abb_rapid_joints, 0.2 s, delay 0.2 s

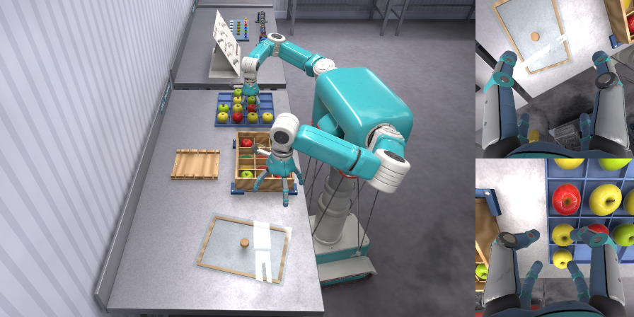R joints 71 79 -56 120 -81 94 25, 391 -318 122, -2 -1 -100, -84 -54 2, 61, tips 0 -37 123, 37 0 123, 0 37 123, -37 0 123. L joints 109 79 -82 85 -67 105 -58, 467 386 295, 0 0 -100, 0 -100 0, 126, tips 0 73 123, 73 0 123, 0 -73 123, -73 0 123. Torso joints 394. Base. Camera 730 1081 1067, -14 -73 -67, -98 20 0
T_ROB_R: MoveAbsJ [70.8,79.1,-56.3,120.0,-81.4,94.1,24.5], vmax, fine, tool0;
T_ROB_R: g_MoveTo 60.8;
T_ROB_R: Set_thumb [0.0,-37.1,123.0];
T_ROB_R: Set_index [37.2,0.0,123.3];
T_ROB_R: Set_middle [0.0,37.1,123.2];
T_ROB_R: Set_ring [-36.9,0.0,122.9];
T_ROB_L: MoveAbsJ [109.3,79.0,-82.1,85.3,-67.4,104.8,-58.5], vmax, fine, tool0;
T_ROB_L: g_MoveTo 126.1;
T_ROB_L: Set_thumb [0.0,72.7,123.1];
T_ROB_L: Set_index [72.8,0.0,123.1];
T_ROB_L: Set_middle [0.0,-72.8,123.1];
T_ROB_L: Set_ring [-72.8,0.0,123.1];
Set_torso [393.8];
Set_base [0.0,0.0,0.0];

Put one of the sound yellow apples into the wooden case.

T_ROB_R: MoveAbsJ [65.3,87.5,-56.8,108.5,-82.2,89.2,4.2], vmax, fine, tool0;
T_ROB_R: Set_thumb [0.0,-37.2,123.0];
T_ROB_R: Set_index [37.4,0.0,123.3];
T_ROB_R: Set_middle [0.0,36.7,123.2];
T_ROB_R: Set_ring [-37.2,0.0,122.9];
T_ROB_L: MoveAbsJ [109.2,79.0,-82.1,85.3,-67.4,104.7,-58.4], vmax, fine, tool0;
Set_base [0.2,0.0,0.0];
